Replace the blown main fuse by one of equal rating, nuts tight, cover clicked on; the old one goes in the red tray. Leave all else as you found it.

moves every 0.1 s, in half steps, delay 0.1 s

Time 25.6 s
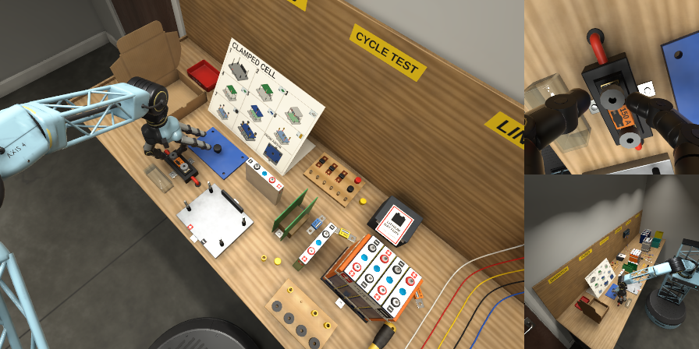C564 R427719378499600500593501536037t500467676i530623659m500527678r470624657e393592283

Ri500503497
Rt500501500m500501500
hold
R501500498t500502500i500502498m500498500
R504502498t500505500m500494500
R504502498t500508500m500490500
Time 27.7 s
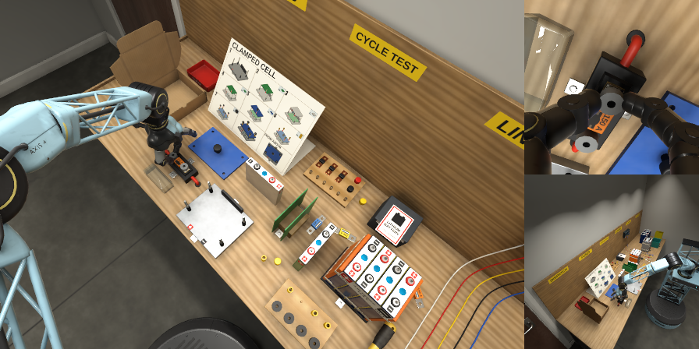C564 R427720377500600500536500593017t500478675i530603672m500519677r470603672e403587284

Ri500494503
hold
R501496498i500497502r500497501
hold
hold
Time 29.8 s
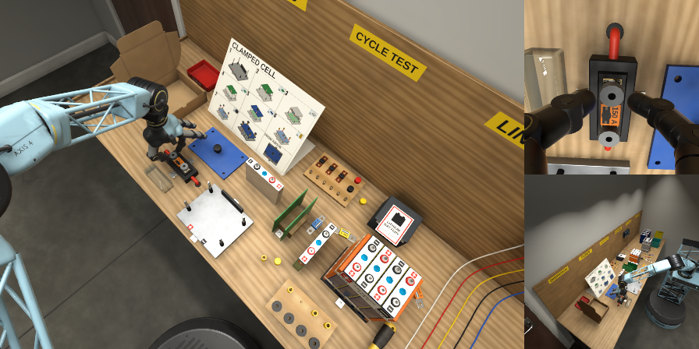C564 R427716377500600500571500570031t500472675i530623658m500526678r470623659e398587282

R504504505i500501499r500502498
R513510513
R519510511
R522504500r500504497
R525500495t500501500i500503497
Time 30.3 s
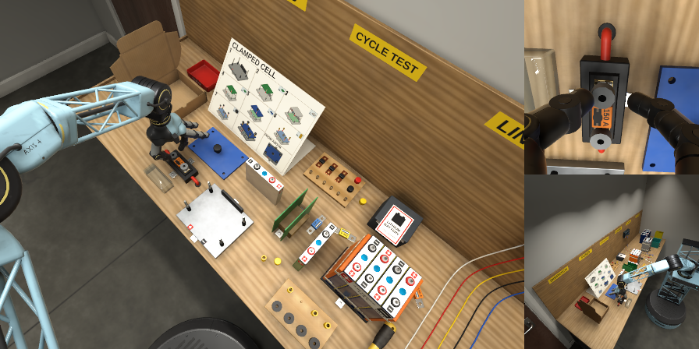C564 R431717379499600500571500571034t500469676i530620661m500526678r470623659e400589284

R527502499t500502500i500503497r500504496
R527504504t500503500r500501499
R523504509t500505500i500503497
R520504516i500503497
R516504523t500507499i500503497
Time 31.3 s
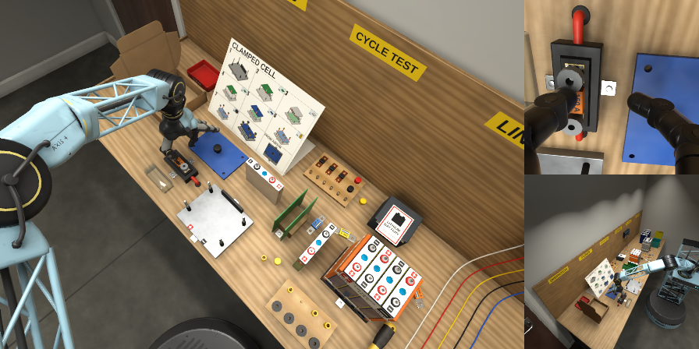C564 R437716384499600497568503573053t500450678i530616665m500526678r470625657e405594289

R468508522t500537492
R479510505t500539491i500505496
R487512494t500535490i500505496
R493508485t500527491
R493500478t500514494i500504496e477486487
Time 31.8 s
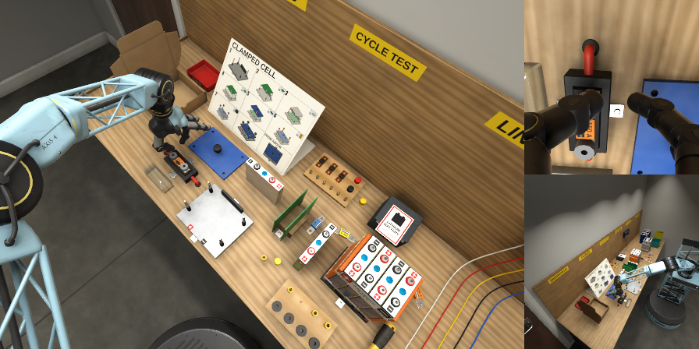C564 R429718385499600499571501570016t500487671i530622660m500526678r470625657e401594287

R496498478501500498500t500497501
R496500478t500483506i500502498
R503500478t500479508
R509502477t500476508
R514506483t500477506
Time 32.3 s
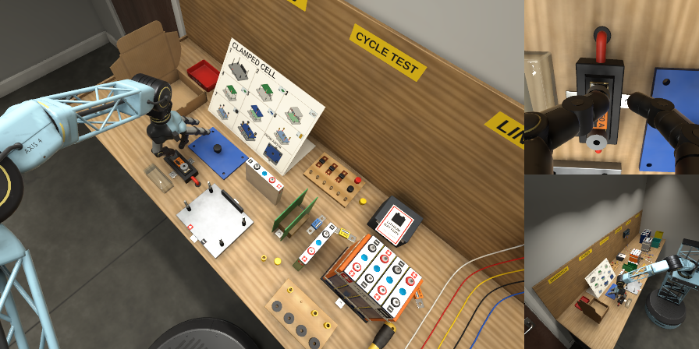C564 R430716380500600500571500570021t500482672i530625657m500526678r470625657e399589284

R520508489t500478505
R523510494t500480505
R524512500t500484504
R520504509t500499501
R516500516t500505500
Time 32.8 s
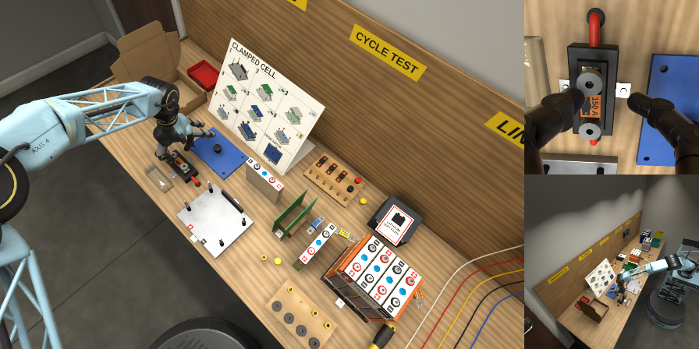C564 R435717379500600500571501570045t500458678i530625657m500526678r470625657e402590285

R514498522t500510499
R516496530t500514498
R509498536t500519497
R497504539t500521496
R484504540t500526495
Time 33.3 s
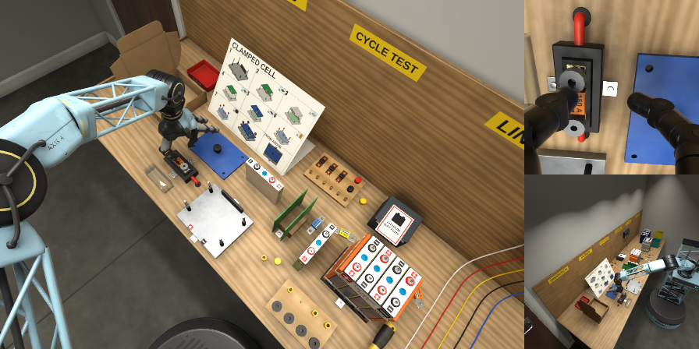C564 R437716383499600497569503572052t500451679i530625657m500526678r470625657e405594288

R476504532t500532493
R475504515t500536492
R477506506t500538491
R481508499t500536490
R486506495t500533490
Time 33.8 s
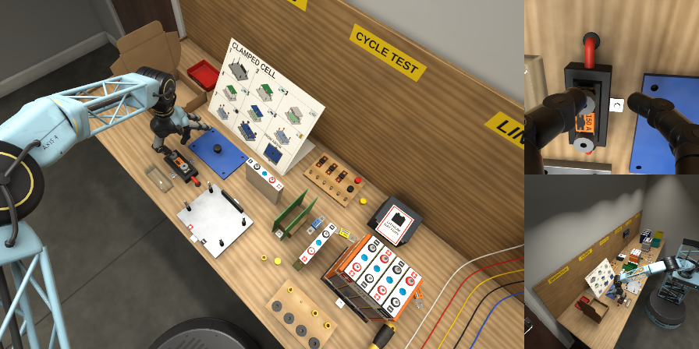C564 R429717385499600498570503571035t500468676i530625657m500526678r470625657e401594288

R495504489t500528490
R502502487
R509502484
R518500481t500515494
R525500481t500511495
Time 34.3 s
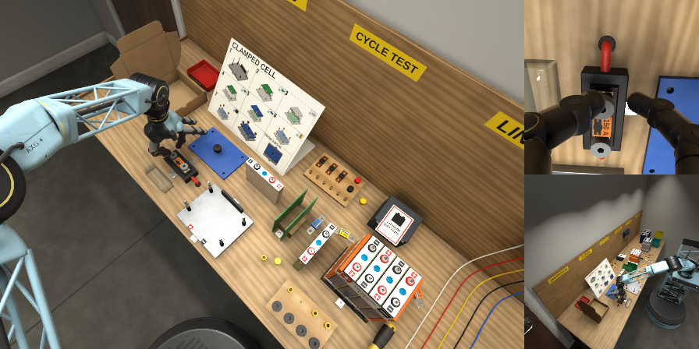C564 R427717380499600500571501570021t500482672i530625657m500526678r470625657e399590285

R533500484t500508497
R522500489t500506498
R497496491t500505498
R483496493t500503499
Rt500499500
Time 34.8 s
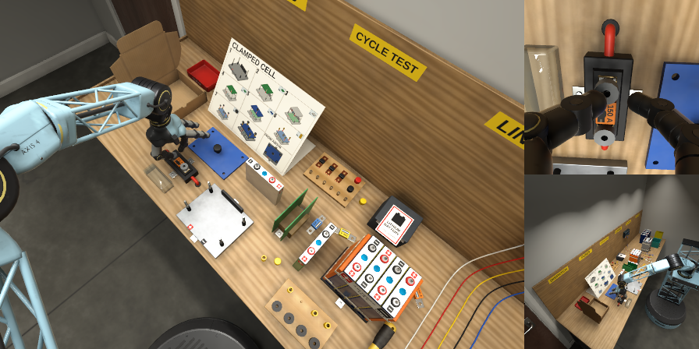C564 R428716377499600500571501570018t500485672i530625657m500526678r470625657e399587283

R496498499t500490503
R497498501t500487504
hold
Rt500493502
hold
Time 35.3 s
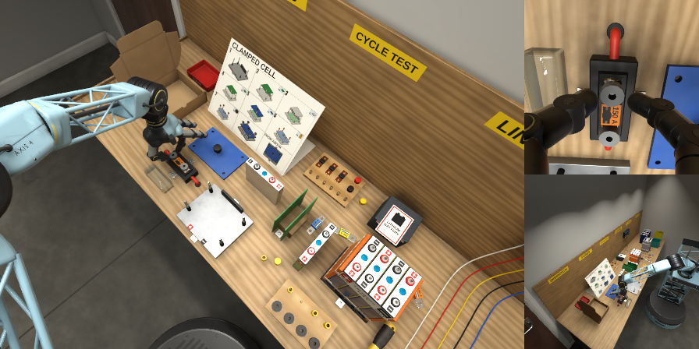C564 R427716377500600500571500570030t500473675i530625657m500526678r470625657e398587282

R502502501
hold
hold
hold
R501504498500524500500
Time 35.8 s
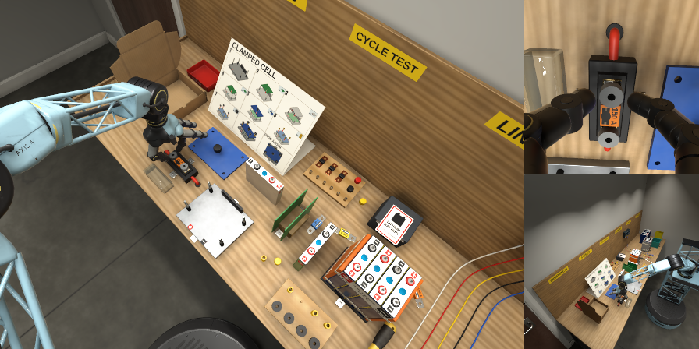C564 R427716377500600500571500570032t500471676i530625657m500526678r470625657e398587282

R501510498500546500500e476518503
R500514500500556500500
R500514500501552498500
R502510501501532498500
R500506500
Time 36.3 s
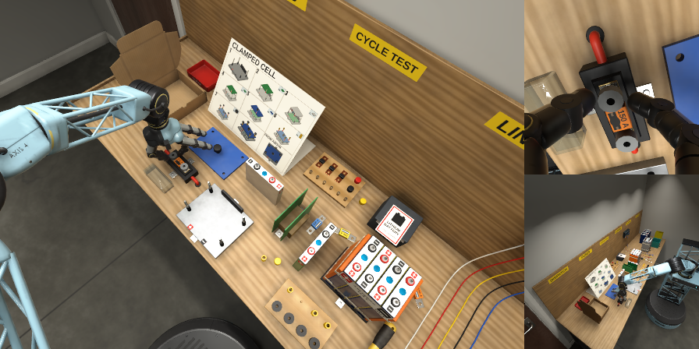C564 R428719377500600500593500536032t500471676i530625657m500526678r470625657e392592283

hold
R501500498
hold
hold
R500500500500502500500t500501500m500498500
Rt500505500m500495500
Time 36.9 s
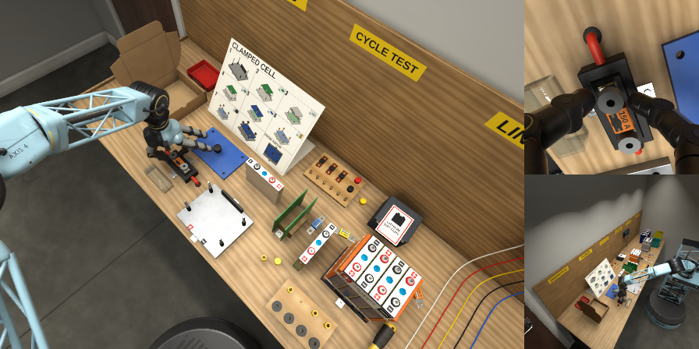C564 R428720377500600500594500535031t500471676i530625657m500526678r470625657e392592283

hold
Rt500505500m500495500
Rt500499500m500495500
R500500500500494500500t500507498i500499501m500489497r500499501
R500500500500468500500t500521491i500494505m500468485r500494505
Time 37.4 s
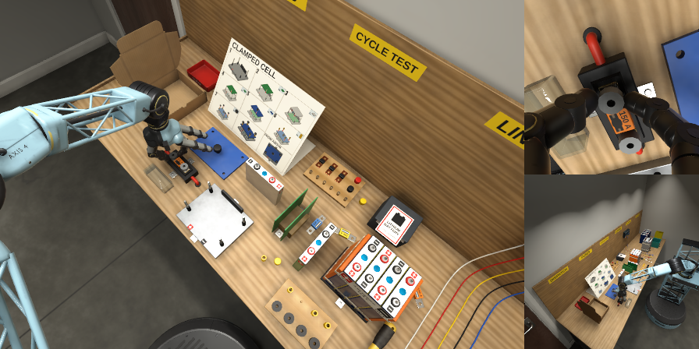C564 R428720377500600500593500536023t500474676i530625657m500521679r470625657e393592283

R500500500499440502500t500535483i500493506m500452470r500493506
R500498500499428502500t500537480i500493506m500449465r500493506
R500498500500426500500t500537480i500492506m500448465r500492506
R500498500502426501500i500492506r500492506
R500498500502430501500i500492506r500492506
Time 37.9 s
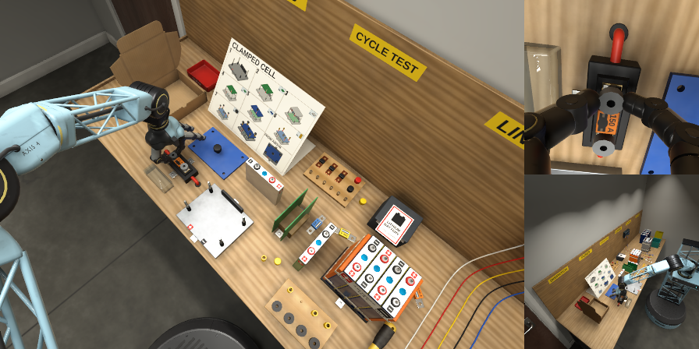C564 R428720377500600500554500584019t500477675i530614666m500520677r470614666e400588284

R500496500500456500500i500492505r500492505
Ri500492505r500492505
Rt500534483i500493504m500450469r500493504
Rt500530486i500492505m500457475r500492505
Rt500525490i500491504m500463481r500491505
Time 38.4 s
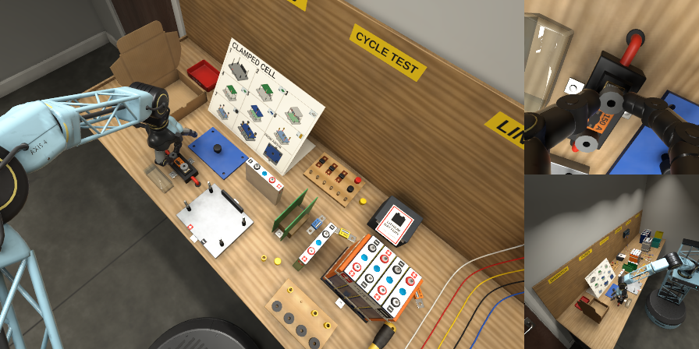C564 R428720377500600500536500593019t500477675i530603673m500520677r470603673e403587283

Rt500519493i500491504m500471487r500491504
Rt500517494i500495502m500474489r500496502
R498496499i500496502r500498500
Ri500497501r500499500
hold
Ri500500499r500499500
hold
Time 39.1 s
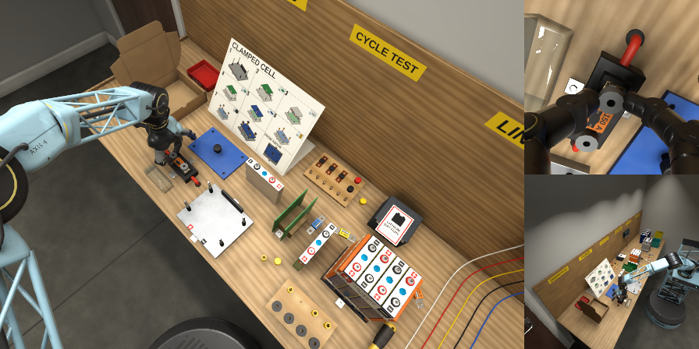C564 R428720377500600500536500593020t500476675i530593677m500520678r470594677e402587283

Rt500509497i500501500m500486495
R501496498500498500500t500499500i500500501m500499500r500501500
Ri500499501m500501500
hold
R498494499499506502500t500500499m500500499
R498488499499516502500t500499499m500500499e488500497
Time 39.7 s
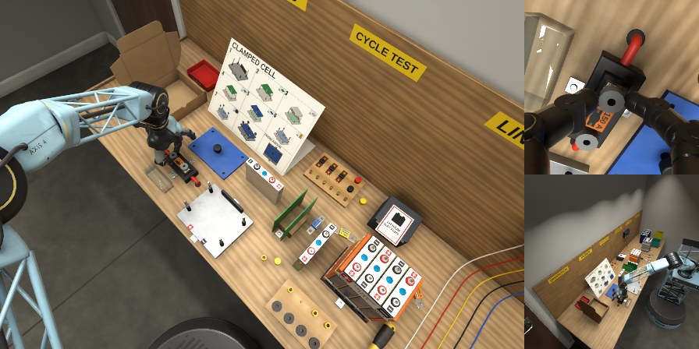C564 R427719377500600500537500593025t500475676i530592678m500523678r470595676e403586283

R500484500500530500500t500496500m500503499
R500488500500544500500
R500492500500548500500t500498500i500508496m500504500r500507497
R500494500500540500500t500499500i500517491r500517491
R499496502500526500500i500524486r500522486
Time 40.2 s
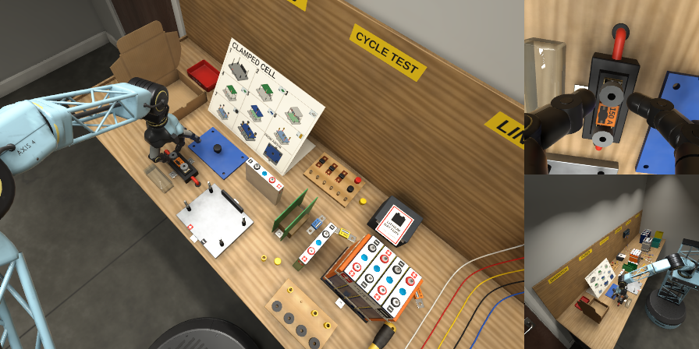C564 R428716377500600500567500574031t500472675i530599674m500526678r470601674e398587282

R500498500500512500500i500520488r500519487
Rt500499501i500516488r500513490
Ri500510492r500509493
hold
Rr500503497
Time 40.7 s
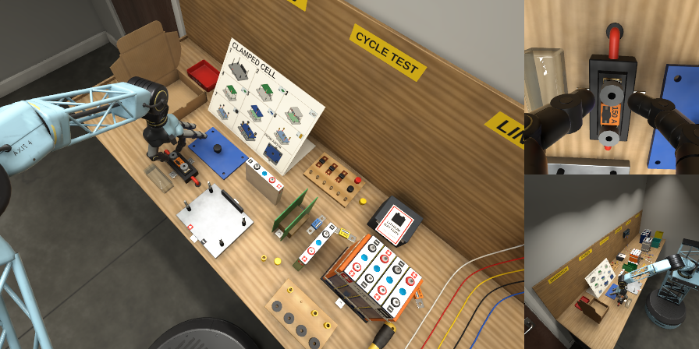C564 R428716377500600500571500570033t500471676i530621661m500527678r470623658e397587282

R500500500i500505496r500501499
R500502500r500501499
Ri500502498
R500502500i500501499
hold
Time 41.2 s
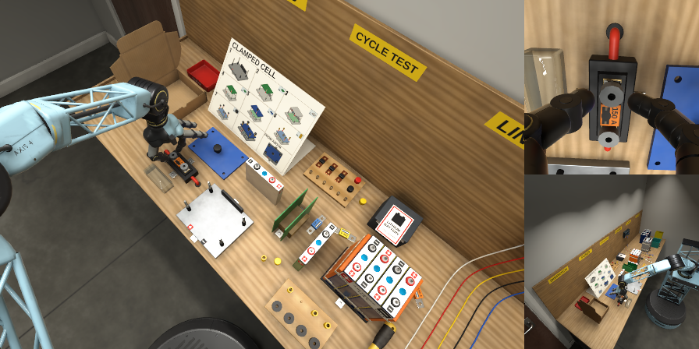C564 R428716377500600500571500570033t500471676i530625657m500527678r470625657e398587282

hold
R509506508
R517510514
R522508508
R521500498
R527502496t500503499
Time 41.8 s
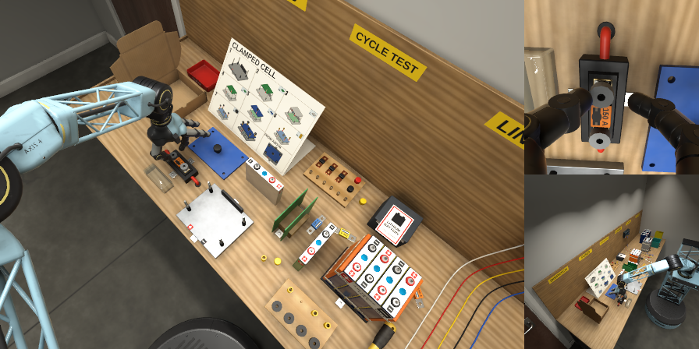C564 R431717379499600500571501571036t500468677i530625657m500527678r470625657e400589284

R529502500t500504499
R526502508t500506498
R521504515t500508498
R518504520t500510498
R514502526t500511498
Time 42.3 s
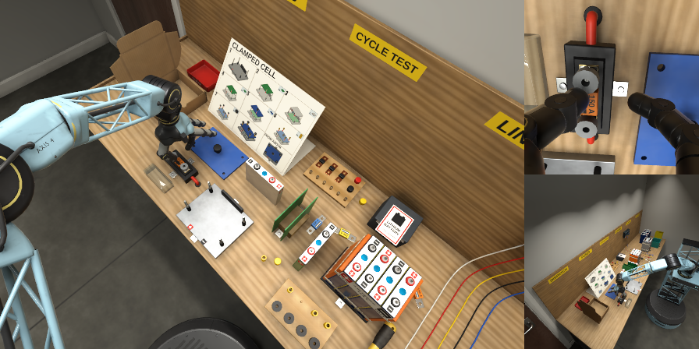C564 R437717380499600499570501571038t500465676i530625657m500527678r470625657e404590286

R508502535t500512498
R499502540t500513497
R482504534t500509498
R475500519t500499500
R475500505501502498500t500495501
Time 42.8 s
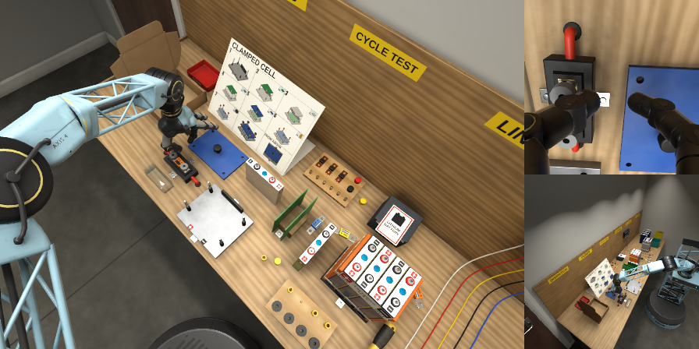C564 R435717387500600500571501571026t500477674i530625657m500527678r470625657e404595289

R476504493t500494502
R476504486
R475502483t500494502
R480504479t500490503
R488504472t500487504
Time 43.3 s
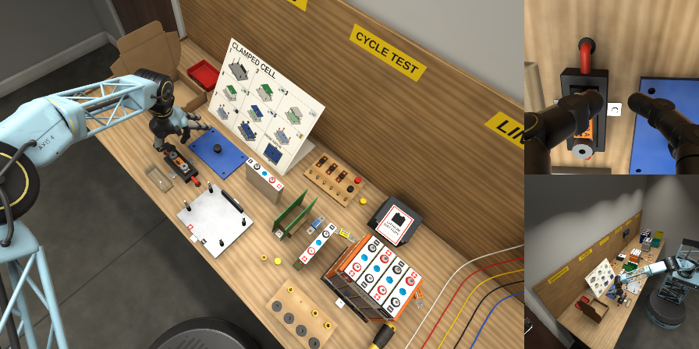C564 R429717386500600501571500570024t500480673i530625657m500527678r470625657e400593287

R497504469t500485504
R508504467t500485504
R515506474t500488503
R519506479e499494494
R522502486
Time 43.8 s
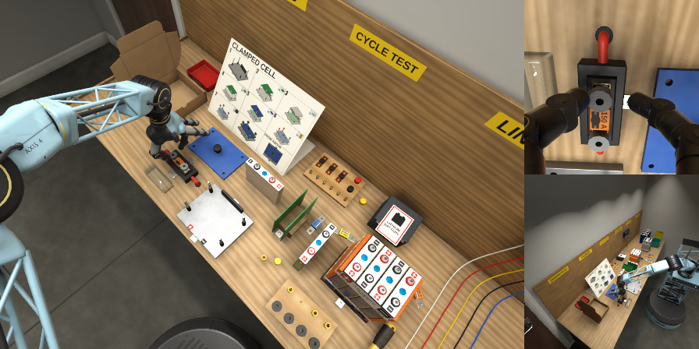C564 R430718379500600500571500570041t500463678i530625657m500527678r470625657e399589284

R525498493t500501500
R523498501t500503499
R522502508t500505499
R519502515t500508498
R517500521t500511498
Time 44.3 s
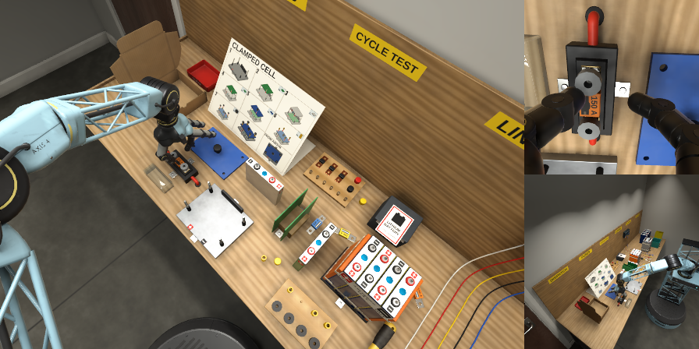C564 R436717379500600499571501571044t500460678i530625657m500527678r470625657e402590285

R514498529t500513497
R509496536t500516497
R494500540t500516496
R480502537t500513497
R473502518t500503499
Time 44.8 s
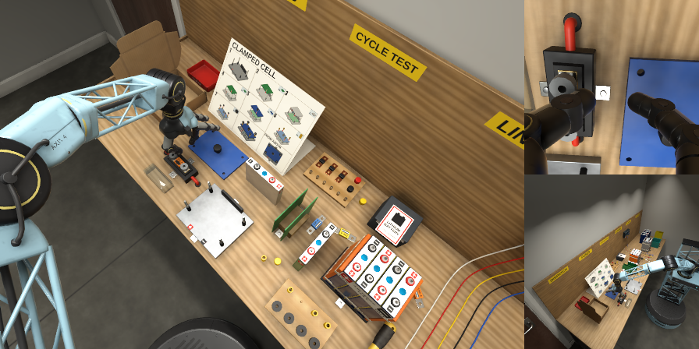C564 R437717387500600499571500571029t500475674i530625657m500527678r470625657e404595289

R472500505t500497501
R472502495t500495502
R476504489
R479504481t500494502
R481504478t500491502
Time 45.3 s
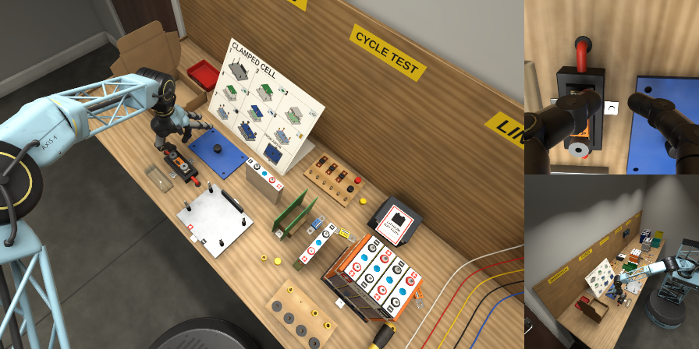C564 R430717386500600500571500570024t500480673i530625657m500527678r470625657e401594287

R489504473t500488503
R499504470t500486504
R508504467t500487504
R515504471t500489503
R520506482
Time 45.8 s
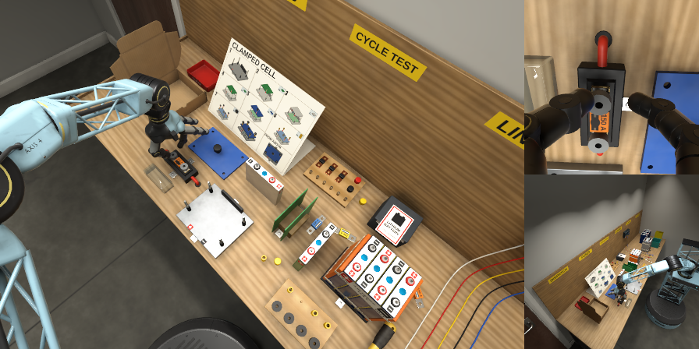C564 R429717380500600500571500570037t500466677i530625657m500527678r470625657e399589284

R519502486
R498496489t500501500
R475492490t500504499
R475494495t500507499
R491498499
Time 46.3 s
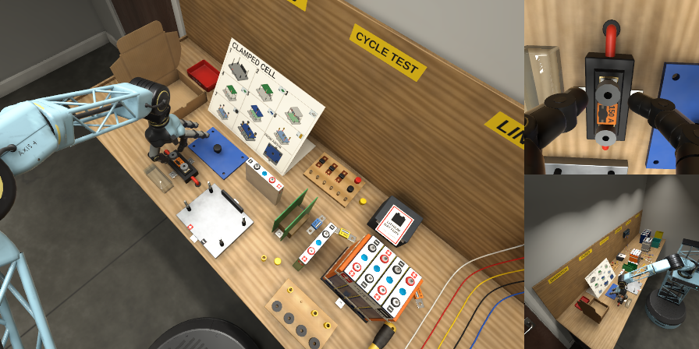C564 R428716377500600500571500570038t500465677i530625657m500527678r470625657e398587282

R500500500t500505499
hold
hold
hold
R495500518
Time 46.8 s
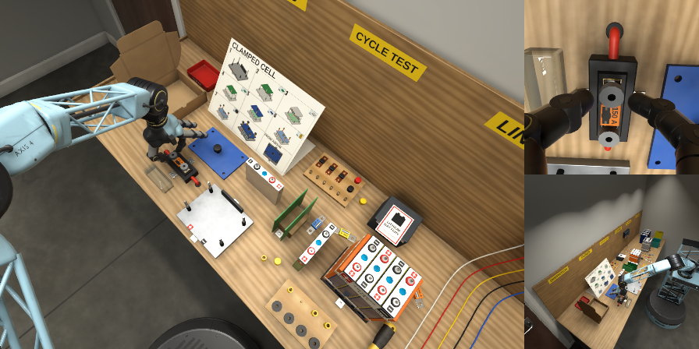C564 R428716377500600500571500570034t500470676i530625657m500527678r470625657e398587282

R492502536e498530518
R498504542e501534523
R508502537e510530521
R523502523
R530508509
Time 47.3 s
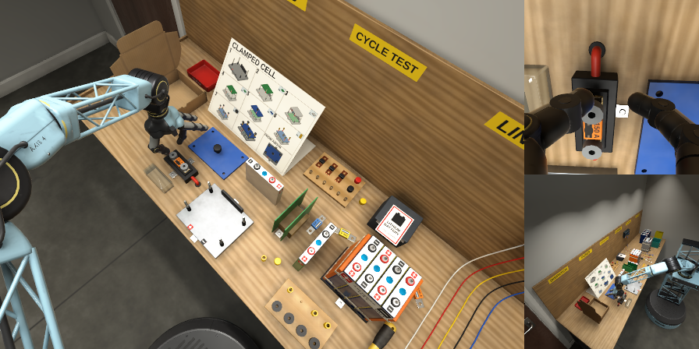C564 R429717386500600500571500570034t500470676i530625657m500527678r470625657e399595287

R514506497
R499504487
R492504480t500501500
R491504477t500498501
R496504473
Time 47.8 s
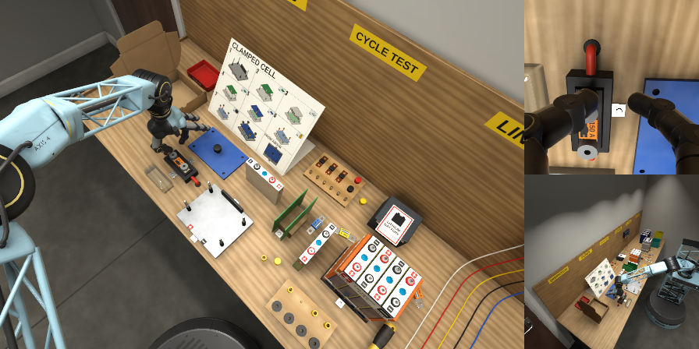C564 R428717385500600500572500570028t500476674i530625657m500527678r470625657e399593286

R503504471t500494502
R511504474t500493502
R516506477t500494502
R520508482t500495501
R522508486t500497501
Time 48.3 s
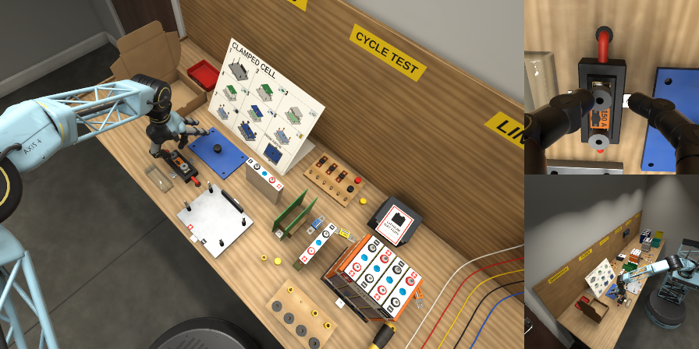C564 R430716379499600500571500570035t500469676i530625657m500527678r470625657e399589284

R525508493
R524506497t500501501
R522506503t500503500
R520506509t500505500
R518506517t500507499
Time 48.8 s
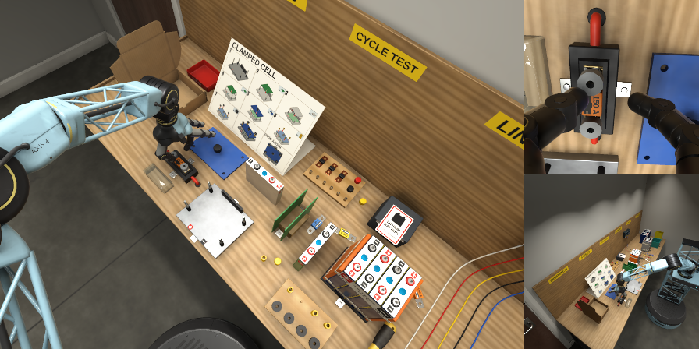C564 R435716379499600499571501570040t500463677i530625657m500527678r470625657e402589285

R514506522t500509499
R511504527t500511498
R505502532t500512498
R494502537t500513498
R483502532t500508498
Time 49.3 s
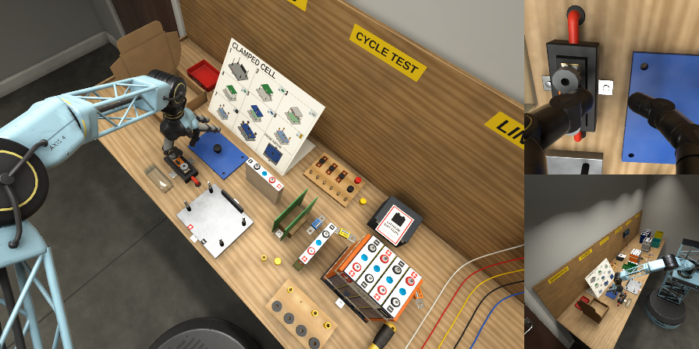C564 R438716385500600499570501571030t500473676i530625657m500527678r470625657e405594288

R480500518t500500499
R478498507t500496500
R476504496t500495501
R476506489
R479504485t500496501
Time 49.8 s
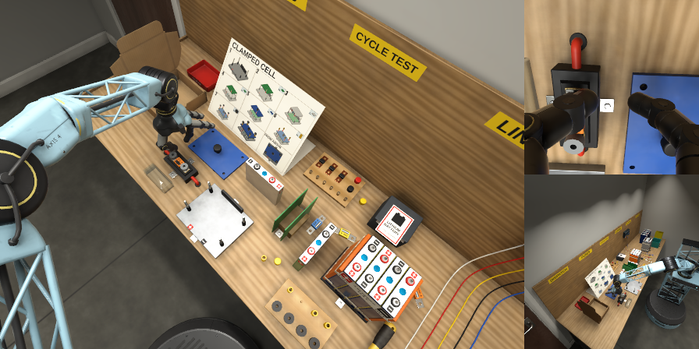C564 R432717387500600500571500570027t500477674i530625657m500527678r470625657e402595288

R477504484t500493502
R482504480t500489503
R491504474t500487504
R499504473t500486504
R506506470t500486504
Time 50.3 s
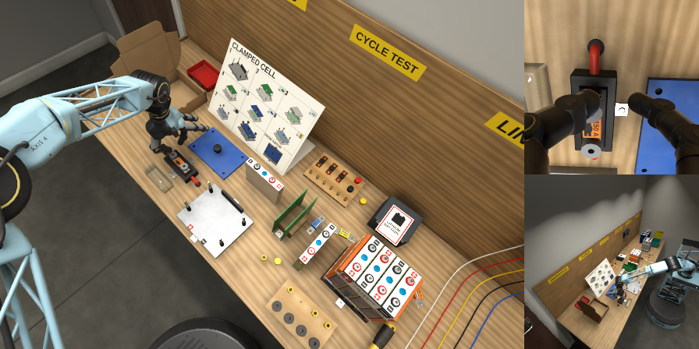C564 R428716383500600501571500570030t500473675i530625657m500527678r470625657e399591285

R511506474t500489503
R515506479t500492502
R517502485t500497501e499494497
R514498490t500501500e499496497
R493496493t500503499e492494494
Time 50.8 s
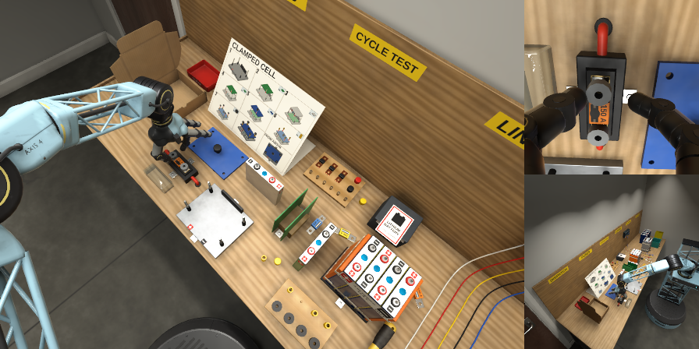C564 R431717378500600500571500570041t500462678i530625657m500527678r470625657e400589284

R474496492t500507498e482494490
R476496493t500507498
Rt500506499
hold
hold
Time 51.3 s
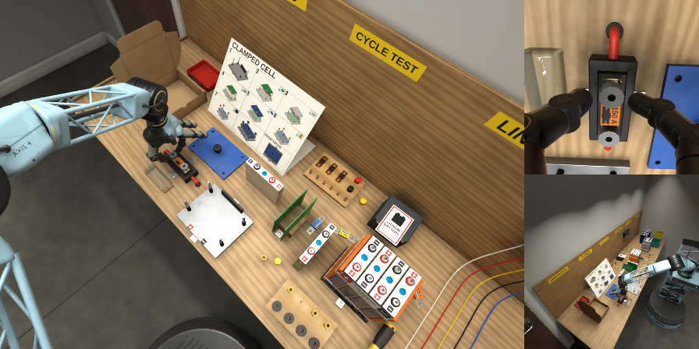C564 R428716377500600500571500570034t500470676i530625657m500527678r470625657e397588282

R512500496
R529500493
R538500494
R533500501
R523504516
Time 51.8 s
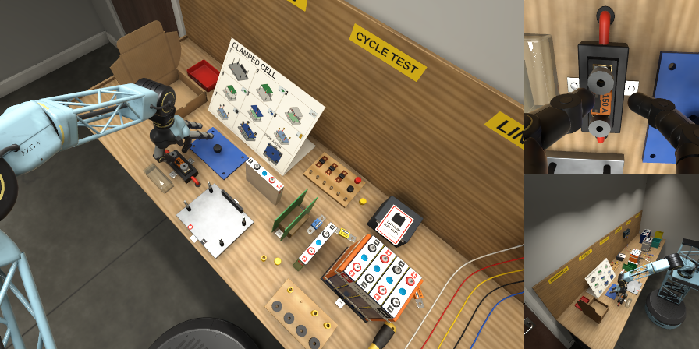C564 R434716376500600500571500570033t500471676i530625657m500527678r470625657e401587283

R514506526
R509504526
R506504526
R504502529t500503499
R499498533
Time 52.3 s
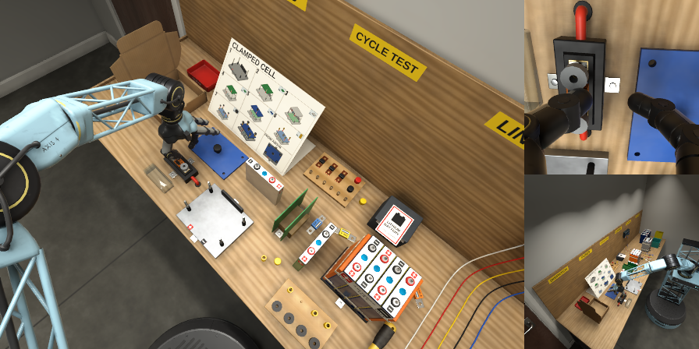C564 R439716383500600499570500571033t500471676i530625657m500527678r470625657e404592287

R488498531t500503499
R482500526
R481500516t500499500
R477500506
R475502495
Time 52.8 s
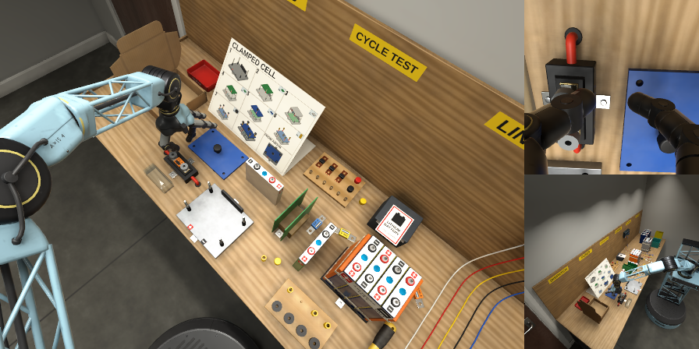C564 R434716388500600500571500570031t500472675i530625657m500527678r470625657e403595289

R476506489t500498501
R477506484
R478506482t500492503
R483506479t500488504
R491504474t500486504
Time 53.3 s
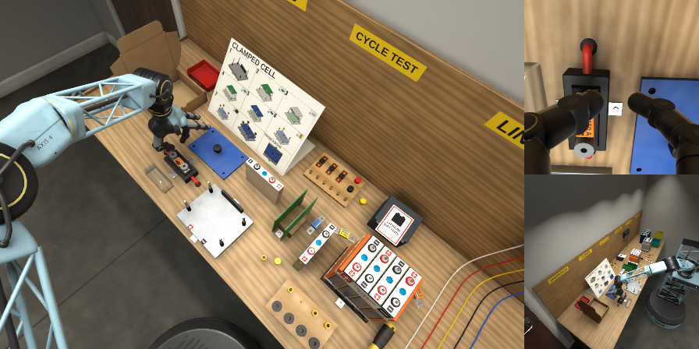C564 R429716385500600500571500570026t500478674i530625657m500527678r470625657e400593287

R499504473t500486504
R505504472t500487503
R511506476
R515504481
R517500485t500499500
